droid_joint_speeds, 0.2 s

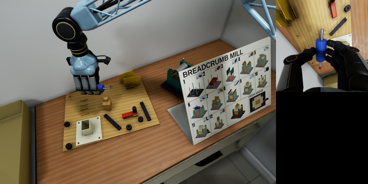R joints 14 69 66 86 -65 69 -84, 760 300 165, 0 1 -100, -84 54 1, 29, tips 0 -30 175, 30 22 178, 0 22 177, -30 22 177. Torso joints 625. Base. Camera 220 311 653, 62 -25 -74, -45 -89 -8

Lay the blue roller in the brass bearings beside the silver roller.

[0.53, -0.17, -0.03, 0.38, 0.30, -0.26, 0.88, 0.91, 0.000, 0.000, 0.000, 0.000, 0.000, 0.000, 0.000, 0.000, 0.000, 0.000, 0.000, 0.000, 0.000, 0.000, 0.000, 0.00]
